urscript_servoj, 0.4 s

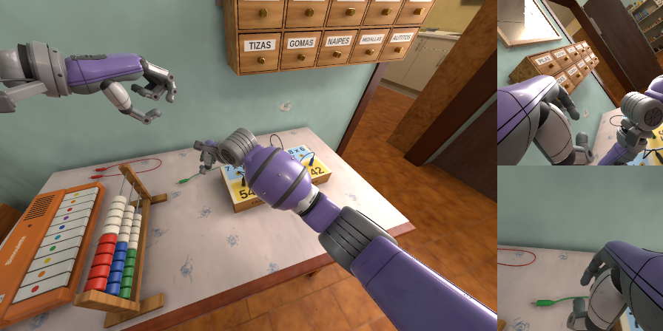R joints 82 1 -56 81 32 -59 57, 570 202 88, -9 54 -84, 97 24 6, 11, tips 17 28 106, 18 65 107, 7 43 74, -10 40 66. L joints 81 81 -29 124 103 -42 -6, 491 200 322, 37 -37 -85, -60 60 -52, 12, tips 18 -28 107, 18 -66 108, 6 -44 74, -10 -40 66. Torso joints 348. Base. Camera 191 8 471, 72 7 -69, 9 -100 0
servoj([1.4357, 0.0099, -0.9725, 1.4180, 0.5669, -1.0363, 0.9935]) # right
rq_move(226) # right
set_thumb([0.017, 0.028, 0.106]) # right
set_index([0.018, 0.065, 0.107]) # right
set_middle([0.007, 0.043, 0.074]) # right
set_ring([-0.010, 0.040, 0.066]) # right
servoj([1.4141, 1.4132, -0.4995, 2.1586, 1.7940, -0.7346, -0.1069]) # left
rq_move(224) # left
set_thumb([0.018, -0.028, 0.107]) # left
set_index([0.018, -0.066, 0.108]) # left
set_middle([0.006, -0.044, 0.074]) # left
set_ring([-0.010, -0.040, 0.066]) # left
set_torso([0.348])
set_base([0.000, 0.000, 0.0000])

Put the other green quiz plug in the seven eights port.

servoj([1.4357, -0.0218, -1.0130, 1.3306, 0.5546, -0.9577, 1.0545]) # right
rq_move(227) # right
servoj([1.4115, 1.4145, -0.4992, 2.1576, 1.7977, -0.7314, -0.1110]) # left
rq_move(225) # left
set_middle([0.006, -0.043, 0.075]) # left
set_base([0.000, 0.000, -0.0001])
